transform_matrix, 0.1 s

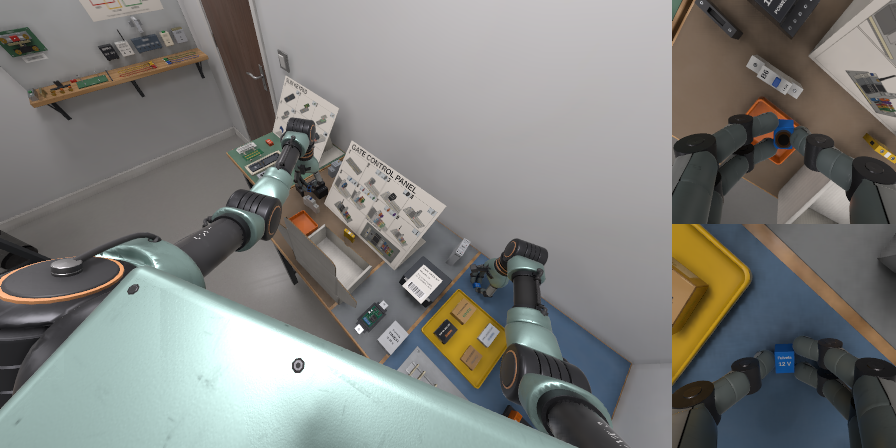R 544 -346 926, 0 0 -100, 97 25 0, 13, tips 0 -15 146, 12 15 147, -12 15 147. L 644 331 1068, 0 0 -100, 13 -99 0, 8, tips 0 13 145, 12 -12 146, -12 -12 146. Base. Camera 123 25 1695, 52 20 -83, 35 -94 0
right matrix: -0.246 0.969 -0.001 0.544 0.969 0.246 -0.001 -0.346 -0.001 -0.001 -1.000 0.926; gripper: 0.013; thumb: 0.000 -0.015 0.146; index: 0.012 0.015 0.147; middle: -0.012 0.015 0.147
left matrix: 0.992 0.127 -0.001 0.644 0.127 -0.992 0.001 0.331 -0.001 -0.001 -1.000 1.068; gripper: 0.008; thumb: 0.000 0.013 0.145; index: 0.012 -0.012 0.146; middle: -0.012 -0.012 0.146
base: 0.000 0.000 0.000

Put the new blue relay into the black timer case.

right matrix: -0.245 0.969 0.000 0.544 0.969 0.245 -0.001 -0.346 -0.001 -0.001 -1.000 0.926; gripper: 0.000; thumb: 0.000 -0.001 0.139; index: 0.012 0.005 0.142; middle: -0.012 0.005 0.143
left matrix: 0.992 0.127 -0.001 0.644 0.127 -0.992 0.000 0.331 -0.001 0.000 -1.000 1.068; gripper: 0.000; thumb: 0.000 -0.015 0.129; index: 0.012 0.009 0.135; middle: -0.012 0.012 0.134
